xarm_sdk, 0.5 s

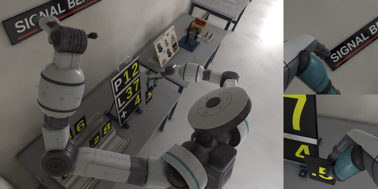R 688 -358 184, -24 41 -88, 97 19 -18, 0, tips 22 47 153, 30 67 155, 6 68 154. L 717 338 962, 50 1 -87, -87 0 -50, 119, tips 21 14 152, 30 -130 154, 6 -130 154. Camera -5 595 1511, 40 -50 -77, -68 -73 11
right.set_servo_cartesian([687.8, -358.3, 184.2, -168.5, -26.2, 95.9])
right.set_gripper_position(0)
right.move_thumb(21.9, 47.4, 153.1)
right.move_index(30.2, 66.6, 154.6)
right.move_middle(5.9, 67.9, 153.9)
left.set_servo_cartesian([716.9, 338.3, 962.0, -150.3, 0.3, -89.9])
left.set_gripper_position(850)
left.move_thumb(21.4, 13.5, 151.9)
left.move_index(29.9, -129.6, 153.6)
left.move_middle(5.8, -130.1, 154.5)

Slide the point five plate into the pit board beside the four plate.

right.set_servo_cartesian([747.7, -377.2, 174.4, -168.5, -25.9, 95.4])
right.move_thumb(23.6, 58.2, 149.9)
right.move_index(29.5, 59.7, 152.2)
right.move_middle(6.0, 64.9, 152.5)
left.set_servo_cartesian([717.3, 338.5, 961.6, -150.4, 0.3, -89.9])
